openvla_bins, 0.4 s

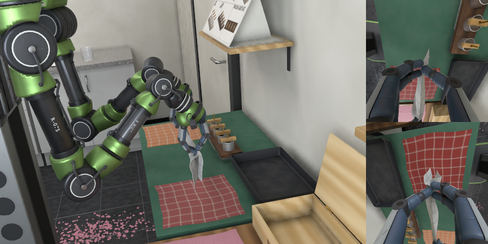R 47 82 1187, 20 90 39, -97 25 -7, 0, tips 0 2 142, 12 15 146, -12 17 145. L 11 8 1379, 20 90 38, 96 -26 9, 0, tips 0 -3 142, 12 -15 145, -12 -17 145. Base. Camera 695, -10 -92 -37

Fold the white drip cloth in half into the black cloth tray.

128 128 128 128 128 128 0 128 128 128 128 128 128 128 128 128 128 128 128 129 128 128 0 128 128 128 128 128 128 128 128 128 128 69 128
